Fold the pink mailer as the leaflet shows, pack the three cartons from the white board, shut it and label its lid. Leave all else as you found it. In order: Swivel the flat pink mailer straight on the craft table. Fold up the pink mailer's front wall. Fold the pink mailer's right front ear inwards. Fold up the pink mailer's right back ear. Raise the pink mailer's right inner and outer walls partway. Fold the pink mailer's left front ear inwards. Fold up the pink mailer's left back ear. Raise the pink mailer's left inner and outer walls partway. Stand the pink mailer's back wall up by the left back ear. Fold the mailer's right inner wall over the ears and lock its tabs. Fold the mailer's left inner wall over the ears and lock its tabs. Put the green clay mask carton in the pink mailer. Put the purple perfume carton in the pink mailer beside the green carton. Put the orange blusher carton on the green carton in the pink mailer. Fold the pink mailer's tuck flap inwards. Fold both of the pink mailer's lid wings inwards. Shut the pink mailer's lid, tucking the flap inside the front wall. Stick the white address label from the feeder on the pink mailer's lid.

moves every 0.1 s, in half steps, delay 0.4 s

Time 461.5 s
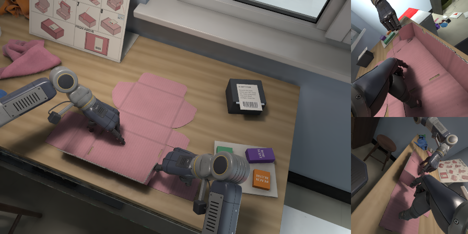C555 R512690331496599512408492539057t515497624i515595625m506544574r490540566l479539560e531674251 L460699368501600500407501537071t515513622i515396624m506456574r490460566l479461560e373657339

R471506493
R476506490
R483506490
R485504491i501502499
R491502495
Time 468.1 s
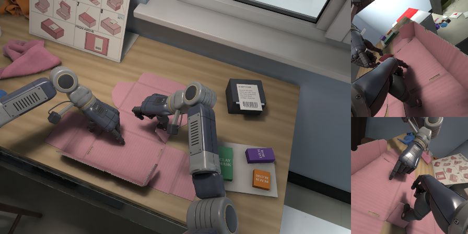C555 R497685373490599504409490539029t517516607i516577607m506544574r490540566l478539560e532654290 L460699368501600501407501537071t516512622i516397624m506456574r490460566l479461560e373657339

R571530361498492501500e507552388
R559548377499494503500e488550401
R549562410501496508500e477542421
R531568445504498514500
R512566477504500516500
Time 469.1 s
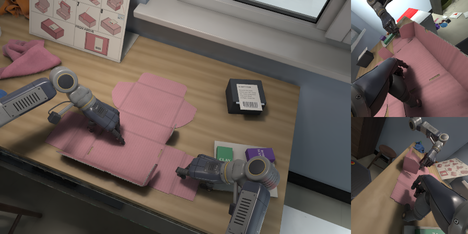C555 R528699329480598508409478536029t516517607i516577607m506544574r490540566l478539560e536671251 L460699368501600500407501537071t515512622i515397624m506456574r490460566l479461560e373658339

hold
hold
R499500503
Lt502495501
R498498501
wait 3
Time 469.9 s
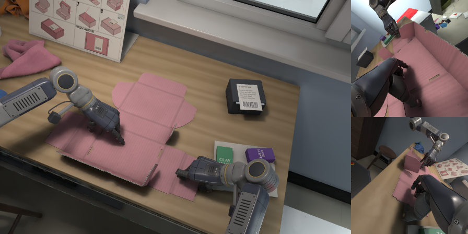C555 R528700329479597508409477535029t516517607i516577607m506544574r490540566l478539560e536672251 L460699368501600500407501537070t515512622i515397624m506456574r490460566l479461560e374657339

hold
Li502512503
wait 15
Lt502495501
hold
hold
hold
hold
hold
hold
hold
hold
hold
hold
hold
hold
hold
hold
Lt503495501
hold
hold
hold
hold
hold
hold
hold
hold
hold
hold
hold
hold
R500508500
R500514500500498500500
R494510502
R491506504
R486506504
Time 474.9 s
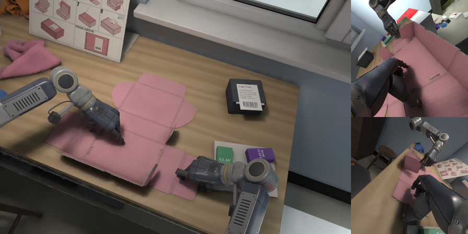C555 R528700329479597508409477535029t516517607i516577607m506544574r490540566l478539560e536672251 L460699368501600501407501537070t516512622i515397625m506456574r490460566l479461560e374657339

R484504504
R486494504
R490482502
R499486498499500498500t501502499
R507500495498500494500
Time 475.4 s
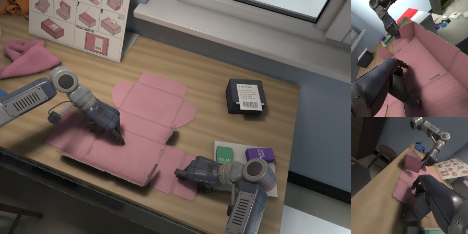C555 R527701329480598508409478535029t515516607i516577607m506544574r490540566l478539560e535672251 L460699368501600501407501538070t516512622i515397625m506456574r490460566l479461560e374657339

R507514495498500494500
R504520498498500494500
R496516502
R491506504
R489506505
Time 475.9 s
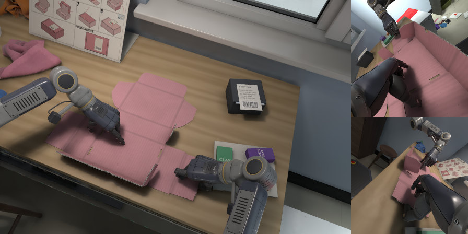C555 R528700329482598507408481535029t516517607i516577607m506544574r490540566l478539560e536671252 L460699368501600500407501537070t516512622i516397625m506456574r490460566l479461560e374657339

R489504505t500499500
R488494503502500504500
R490482502
R490460502501500506500e512490503
R484442504501498506500
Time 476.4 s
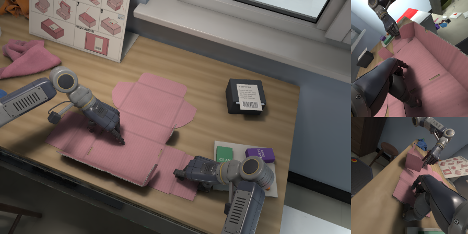C555 R528702329485599506408483535029t516517607i516577607m506544574r490540566l478539560e535672252 L460699368501600501407501537070t516512622i515397625m506456574r490460566l479461560e374657339

R475434508 Li501511502
R466432512
R456432514499500498500t500502499
R447436518497500493500
R436444523495500489500
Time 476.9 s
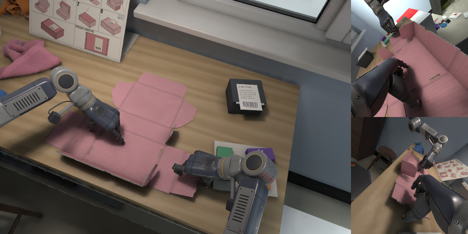C555 R525692330481598507409480535030t516515607i516577607m506544574r490540566l478539560e537670252 L460699368501600500407501538071t516513622i516397625m506456574r490460566l479461560e374657339

R428452526494500485500e515474546
R423464528495500483500t500501500e513470551
R423476528495500483500
R425488528494500485500
R429496528494500485500
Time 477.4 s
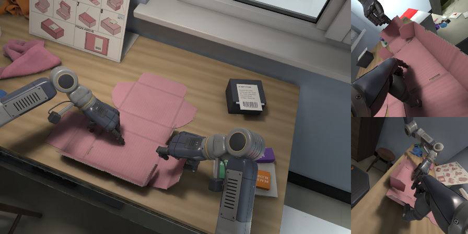C555 R513676335487599505408487536029t516517607i516577607m506544574r490540566l478539560e540666260 L460699368501600500407501538071t516513622i515397624m506456574r490460566l479461560e374657339

R433504526495500483500 Li501512503
R448506520496500484500
R497492499498500494500
R550472481502500506500t500499500
R577460472505500513500
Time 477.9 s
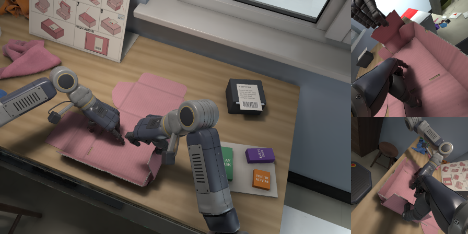C555 R493671342504600498407504536028t516517607i516577607m506544574r490540566l478539560e541659275 L460699368501600500407501538071t516512622i515397624m506456574r490460566l479461560e374657339

R573462471506500515500e528500458
R542478482504500509500
R513492495
hold
hold
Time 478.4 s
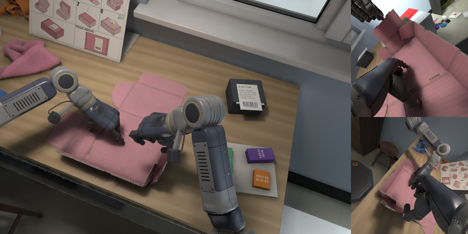C555 R500665340503600499407503536029t516517607i516577607m506544574r490540566l478539560e542656276 L460699368501600501407501538070t516512622i515397624m506456574r490460566l479461560e374657339

hold
Rt500499501i500501503m500500501
Rt501495509i500508512m499501514r500500504l501499501
Rt502486516i502518517m498512535r499503528l501498516
Rt500477515i503524513m498542547r497530552l499512540
Rt498477507i505518505m499554536r495554551l494544546
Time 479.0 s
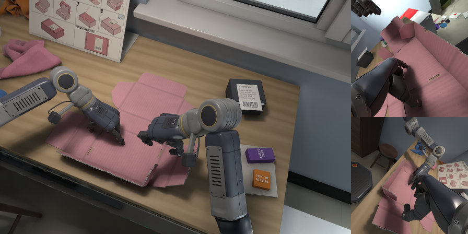C555 R504663338500600500407500536029t516516607i516577607m506544574r490540566l478539560e545656272 L460699368501600501407501538070t516512622i515397624m506456574r490460566l479461560e374657339

Rt500485501m500546517r499556530l493564528
Rt499493499i502503499m500528502r500540506l493551506
Ri501502500m500513500r501520498l499524495
Rr500510497l500510495
hold
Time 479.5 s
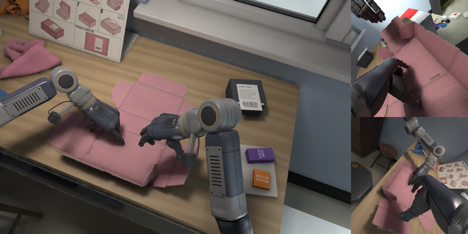C555 R504663338500600500407500536088t516492624i520604625m504587625r486576622l476562606e545656272 L460699368501600500407501538070t516512622i515397624m506456574r490460566l479461560e374657339

Rm500501500
Rr500501500
hold
hold
hold
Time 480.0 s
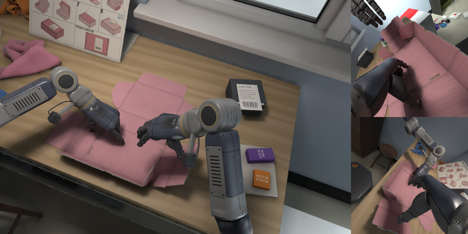C555 R504663338500600500407500536096t515488623i521606624m504606625r487606621l472604603e545656272 L460699368501600500407501538070t516512622i515397624m506456574r490460566l479461560e374657339

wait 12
Le496496500
Le486476513
Le478456525
Le480446530
Le485442530
Li502511503e490440528
Le496440528
Le502440525
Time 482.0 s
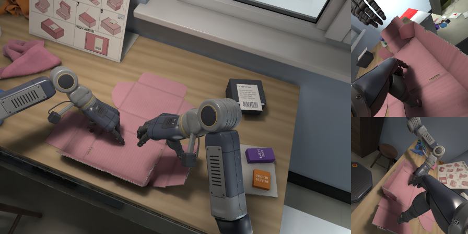C555 R504664338500600500407500536096t515488623i521606624m504606625r487607621l472604602e545656272 L460699368501600500407501538070t516512622i515397624m506456574r490460566l479461560e371651342

Le508442523
Le514440522
Le519444520
R492508508 L494510496t500488504i500509503e514450513
R472522521 L494476496t499480504i499514503m500500498r500499498l500500498e503450507
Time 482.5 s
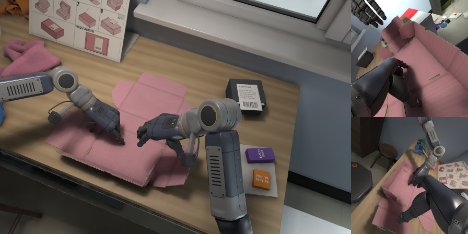C555 R504664338500600500407500536096t515488623i521606624m504606625r487607621l472604602e545656272 L460699368501600500407501538070t516512622i515398625m506456574r490460566l479461560e368633351

R454534530 L482444493502500499500t499473503i500522503m500500497r500500497e479452496
R449536533500500500500 L459428485505498496500t500471500i501525501m500500497l501500497e446452480
R450536530 L433434476508496494500t500478499i501520500m500500497r500500497l501499497e423454463
R453538527 L412450472512496493500t500517499i500485498m500500503r500500502l500500502e404464443
R461540525 L402460470513496490500t499524499m500500502r500500502l500500502e396476425
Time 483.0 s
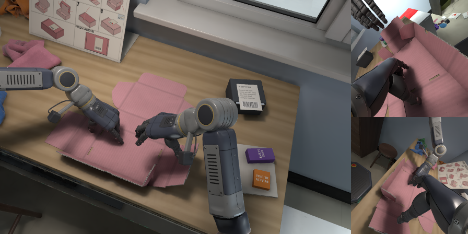C555 R501666341500600500407500536096t515488623i521606624m504606625r487607621l472604602e544657274 L460697368500600500407500538058t516504625i515405627m506456574r490460566l479461559e370616355

R473536518 L419472473512498493500m500500503r500499503
R488518507 L461486486m500500501r500500502l500500501
L494498496500500500500i500498499r500500501
hold
hold
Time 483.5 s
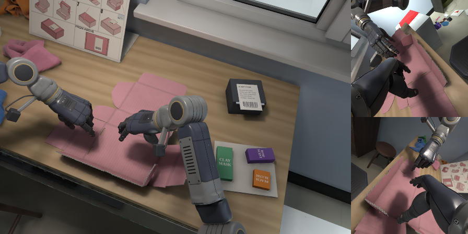C555 R489677350500600500407501536096t515488623i521606624m504606625r487607621l472604602e537659279 L441681362506599509406503535045t515494626i515411627m506456573r490460564l479461558e347605342

hold
hold
R494508501 L478490490504498498500
R488520503 L453484481507498495500
R489534500 L431486464512498493500e439498417
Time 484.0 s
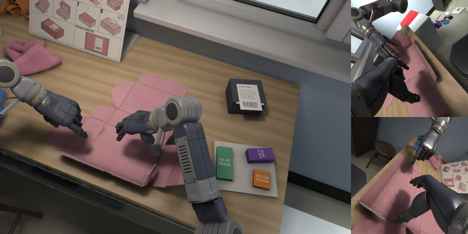C555 R487679351500600500407500536096t515488623i521606624m504606625r487607621l472604602e536660279 L436679361508599512406503535057t515502624i515404625m506456574r490460566l478461559e342604337

R494544501 L423494446517498493500e430496391
R500550500 L432512431519498494500e440504384
R501550497 L451534430522498495500
R502548499 L477554456518498497500
R502544499 L496568486514500496500
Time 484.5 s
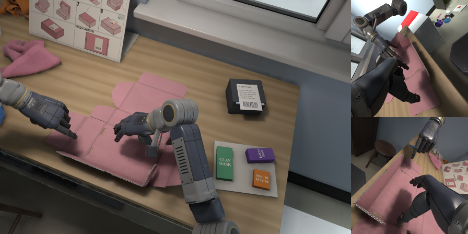C555 R485683352500600500407500536096t515488623i521606624m504606625r487607621l472604602e535661279 L427677357511598517406505534057t515502624i515404625m506456574r490460566l478461559e333604325

R500538500 L504576500512500497500e502552504
R499532498 L505570502510500498500e505550507
R500524496 L503542501506500498500e501530502
Le501508502
R501520497
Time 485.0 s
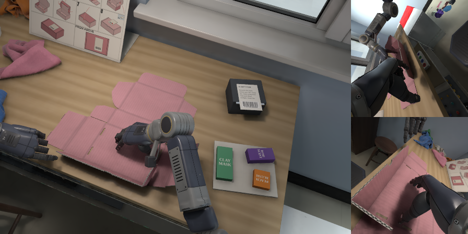C555 R485697352500600500407500536096t515488623i521606624m504606625r487607621l472604602e532666275 L416688345515593534406504533057t515502624i515404625m506456574r490460566l478461559e323611303

Rm499501502
L500500500
Rm498502502
L501500502
hold
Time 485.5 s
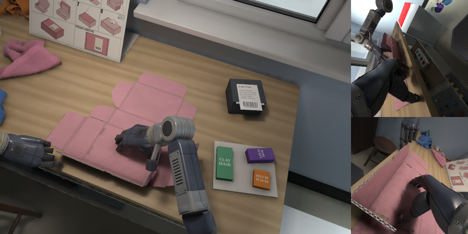C555 R485698352498600502407498536096t515487623i521606624m505606624r487607621l472604602e531667274 L417697345517591539406504533057t515502624i515404625m506456574r490460566l478461559e324618304

Rt501501500
hold
Rm498503502
hold
Rt501502500
Rm497503501
Rt501503500
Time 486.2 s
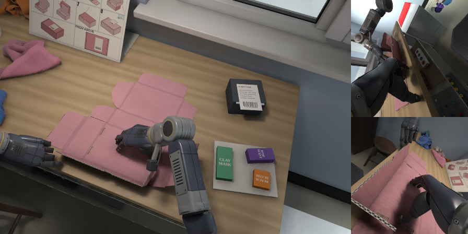C555 R485698352498600502407497536096t515487623i521606624m505606625r487607621l472604602e531667274 L417697346517591538406504533057t515502624i515404625m506456574r490460566l478461559e324618304

Rt501503501
Rt501505501
Rt501505502
hold
Rt501504501m497502500
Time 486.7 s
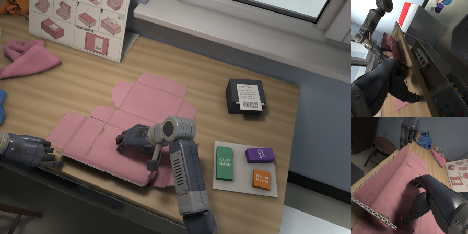C555 R485698352498600502407497535096t515488622i521606624m504606626r487607621l472604602e531667274 L417697346517591538406504533057t515502624i515404625m506456574r490460566l478461559e324618304

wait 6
Rt502503501
hold
Rm496501501
hold
hold
L503490527
Rm497502502 L507478553
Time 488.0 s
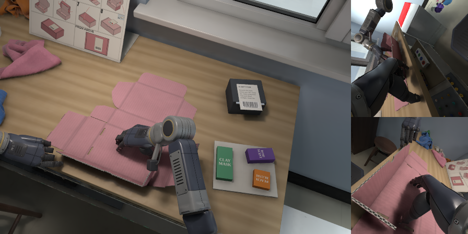C555 R485698352498600502406497535096t515488622i521606624m504606625r487607621l472604602e531667274 L417697346517591538406504533057t515502624i515404625m506456574r490460566l478461559e324618304

L516476552
L522480543498500501500
L532482539486500504500i499500500e526486567
L543482536472500505500e539480588
L551482528466502506500e551490589
L555486518466502506500e553496579
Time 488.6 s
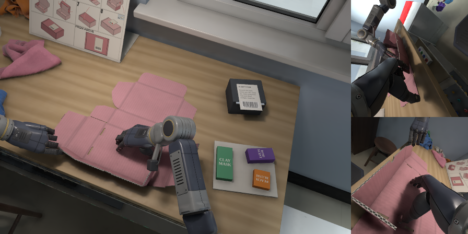C555 R485698352498600502406497535096t515489623i521606624m504607626r487607621l472604602e531667274 L419693355517591538406504533057t515502624i516404625m506456574r490460566l478461559e325618309

L556492504466502506500i499498500e556500572
Rm497501500 L554498494467502505500e554506560
L548502484477502503500i499498499e541510541
L540506476487500501500e529504527
L530506474i500497499
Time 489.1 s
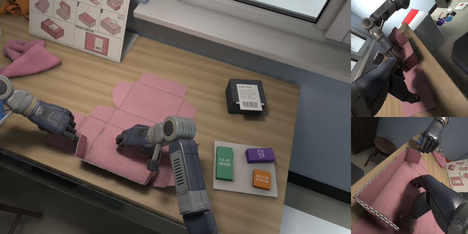C555 R485698352498600502406497535096t516489623i521606624m504607626r487607621l472604602e531667274 L432689361512599512406508533057t515502624i515405626m506456574r490460566l478461559e337615331

Rt501503500 L521508474
L514508477
L511508480
L507506482
Rm497500502 L505506485i501499500
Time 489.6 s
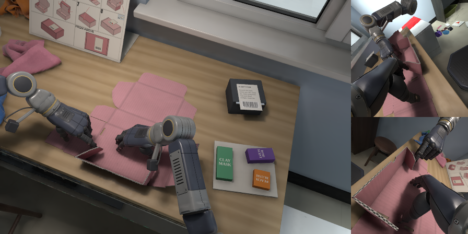C555 R485698352498600502406498535096t516489623i521606624m504607625r487607621l472604602e531667274 L443690355510599497406510532057t515502624i514404625m506456574r490460566l478461559e347616341

Rt501504501 L502504490
Li501500500
hold
hold
hold
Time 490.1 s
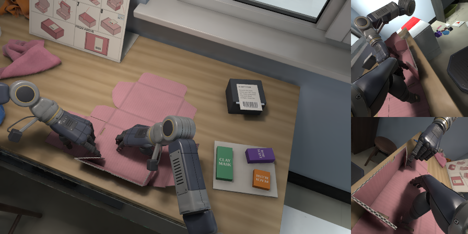C555 R485698352498600502406498535096t515489622i521606624m504607625r487607621l472604602e531667274 L445692350510599497406511532058t515502624i515403625m506456574r490460566l478461559e348616342

hold
Li500501501
Rt501504501
Rm497500501
Li501502500
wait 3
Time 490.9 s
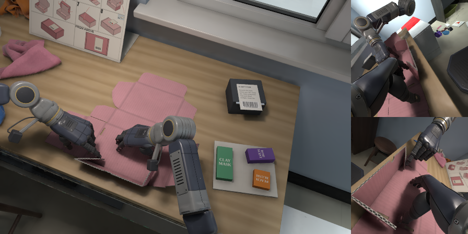C555 R485698352498600502406497535096t515489622i521606624m504607625r487607621l472604602e531667274 L445692350510599497406511532058t515502624i515403626m506456574r490460566l478461559e348617342

hold
Rm498499501
Li500499500
hold
hold
hold
Rm498499502
Li500499499
hold
hold
Rt500504501
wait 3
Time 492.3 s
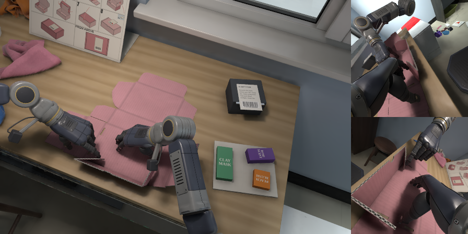C555 R485698352498600502406497535096t515489622i521606624m504607625r487607621l472604602e531667274 L445692350510599497406511532057t515502624i515404625m506456574r490460566l478461559e348617342

Li500500501
hold
Rm497499502
hold
Lt500499500i500499500
L503488516t501494499i500507498
L506470541500502500500t501489494i500510493e514488512
L507472562t500487488i500511491e520494516
L506492576t500488484i501512484e525512518
Rm498499501 L502508582t499496491i500504493e530520520
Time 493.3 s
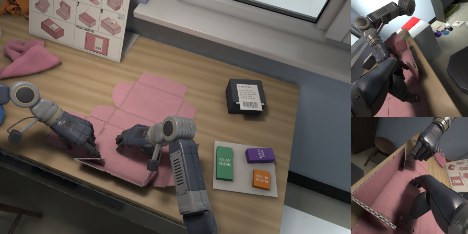C555 R485698352498600502407497535096t515489622i521606624m504606626r487607621l472604602e531667274 L445692350510599497406511532057t515502624i515404626m506456574r490460566l478461559e348617342

L500514582499500498500t500496493i500503493e532524519
L502518582498500494500t500498499i500500501e536534517
L503524579498500490500t501491498i501508498m500500498r500499498l501500498e539542516
L501526580498500490500t500498500i500502500m500500501r500499500l501500500e543542514
L501526580498500490500t500493498i501507497m500500498r500500498l500500499e553540517
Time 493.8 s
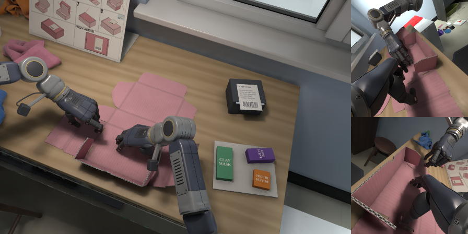C555 R485698352498600502407497535096t515489622i521606624m504606626r487607621l472604602e531667274 L447688369510599496406511533032t515486610i515421611m506456574r490460566l478461559e354618346

L503532558497500493500t500503499i500497497m500500501r500500501l500500501e549530514
L502540525t501497498i501502497m500500499r500500499l500500499
L502536504t500505500i499496499m500500501r500500501l500500501
L502526499i500498500m500500501r500500501
L504514498
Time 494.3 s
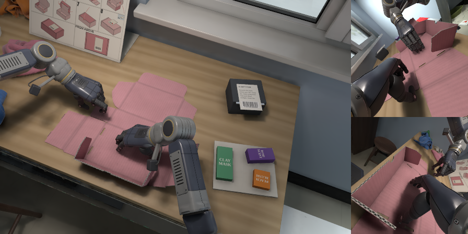C555 R485698352498600502407497535096t515489622i521606624m504606625r487607621l472604602e531667274 L448695391519598493408520533023t516479607i516426609m506456573r490460565l479461559e366628351

L507506497
L511506495
L517506493
Rm498499501 L515498494
L512486493499500498500
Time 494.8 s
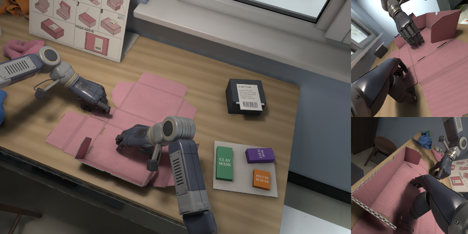C555 R485698352498600502407497535096t515489622i521606624m504607625r487607621l472604602e531667274 L449701392519598493408521533028t516483607i516423607m506456574r490460566l478461559e370633352

L514472492500500500500t500498499
L519460490502500504500t500497498e498466510
L527456486501500508500t500496498
L536458483502500510500t500495498
L545466479501502508500t500495498
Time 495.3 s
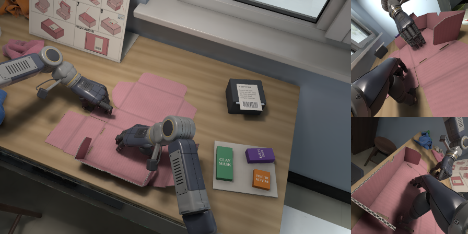C555 R485698352498600502407497535096t515488622i521606624m504606625r487607621l472604602e531667274 L451699392519598494407520532032t516486608i516423607m506456574r490460566l478461560e371632352

L553472476501502506500t500495498
Rm498501501 L545486479
L525502487
L507510495500500500500
Rt501503500m498500502
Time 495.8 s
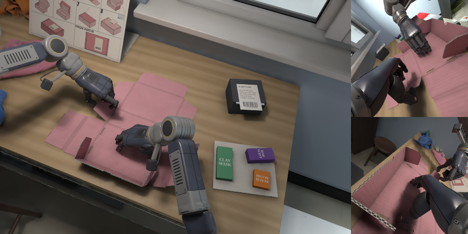C555 R485698352498600502407497535096t515488622i521606624m504606625r487607621l472604602e531667274 L457688389511599497406512532029t516484607i516423607m506456574r490460566l478461560e371622355

Lt500503501
L508510494
Rt501504501 L527506486t500504501e515498505
L546508480t500504501e530498509
L553514477t500504501e537506510
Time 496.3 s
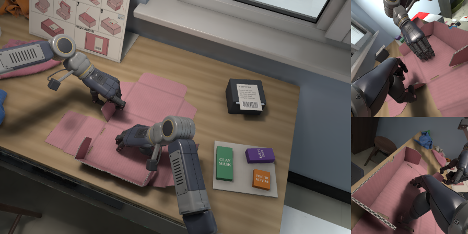C555 R485698352498600502407498535096t515489622i521606624m504607625r487607621l472604602e531667274 L461685387510599497406510533025t516480605i516423607m506456574r490460566l478461560e374620356

L550522479t500505501e536510509
L540528483
Rm498499501 L533532486t501505501
L529532487
L524528490
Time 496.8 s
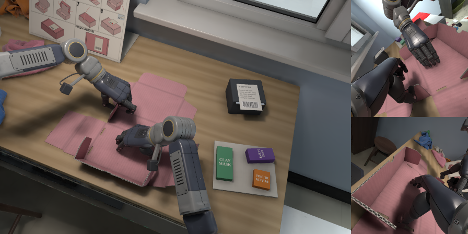C555 R485698352498600502407497535096t515489622i521606624m504607625r487607621l472604602e531667274 L472686383510600497406510533027t515481606i516423607m506456574r490460566l478461560e379619357

L517524493
Rm498499502 Lt500499500
L493484503t500499499
L478460509t500498499e478472500
L464452513e470468500
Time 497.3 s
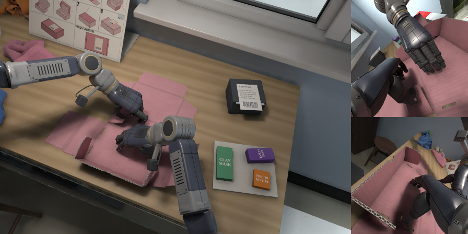C555 R485698352498600502406498535096t515489622i521606624m504607625r487607621l472604602e531667274 L480694380510599497406510533032t516486608i516423607m506456574r490460566l478461560e386623358

Rm498498501 L449454517e459472496
L424460519t500499500e444478491
L398468515e422480481
L373484497e397490463
L359502480498502501500e392500450
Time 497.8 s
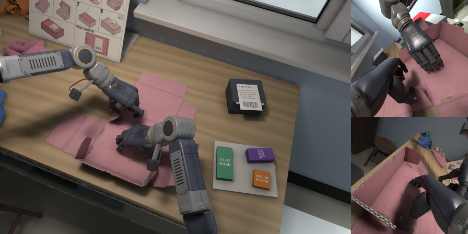C555 R485698352498600502407497535096t515489622i521606624m504607626r487607621l472604602e531667274 L475686382510599497406510533029t516484607i516423607m506456574r490460566l478461560e383620358

L357522465498506501500e396506440
L367542459499508498500e409522434
Rm497498502 L394558465496504495500e434540441
L425566477493502490500e461552454
L460568489494500485500e486560471
